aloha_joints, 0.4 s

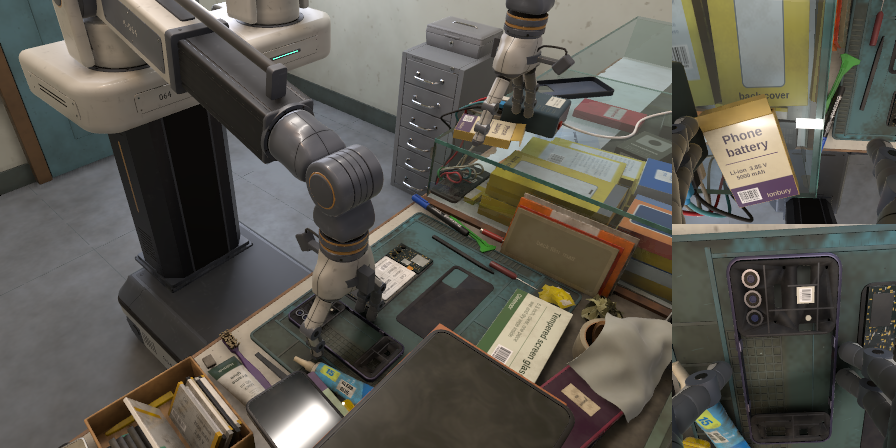R joints 6 80 177 0 -80 -96, 639 -225 20, 1 1 -100, 0 100 1, 83, tips 0 -50 145, 12 50 147, -12 50 147. L joints 2 96 153 0 -96 88, 620 187 179, 0 0 -100, 0 -100 0, 126, tips 0 75 145, 12 -74 147, -12 -74 147. Torso joints 596. Camera 952 -579 572, -54 58 -62, 73 69 1
[0.030, 1.673, 0.153, 0.000, -1.674, 1.540, 1.00, 0.000, 0.075, 0.145, 0.012, -0.074, 0.147, -0.012, -0.074, 0.147, 0.096, 1.400, 0.177, 0.007, -1.391, -1.672, 0.66, 0.000, -0.050, 0.145, 0.012, 0.050, 0.147, -0.012, 0.050, 0.147, 0.596]

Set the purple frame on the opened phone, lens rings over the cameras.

[0.030, 1.674, 0.153, 0.000, -1.675, 1.540, 1.00, 0.000, 0.075, 0.145, 0.012, -0.074, 0.147, -0.012, -0.074, 0.147, 0.093, 1.393, 0.178, 0.000, -1.383, -1.666, 0.53, 0.000, -0.046, 0.145, 0.012, 0.045, 0.146, -0.012, 0.045, 0.147, 0.596]
